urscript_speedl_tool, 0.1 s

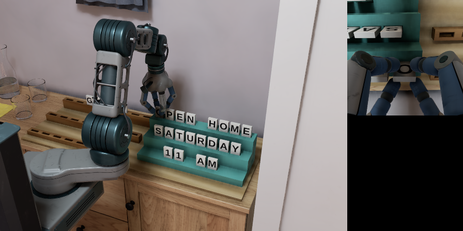R -63 749 1321, 3 100 7, -34 -5 94, 29, tips 0 -24 157, 24 0 157, 0 24 157, -24 0 157. Base. Camera 917, -1 51 86, 100 1 0

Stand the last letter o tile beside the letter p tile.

speedl(in_tool([0.000, 0.000, 0.000, 0.00, 0.00, 0.00]), a=5)
rq_move(202)
set_thumb([0.000, 0.000, 0.000])
set_index([-0.012, 0.000, 0.010])
set_middle([0.000, -0.011, 0.009])
set_ring([0.000, 0.000, 0.000])
set_base([0.000, 0.000, 0.00])
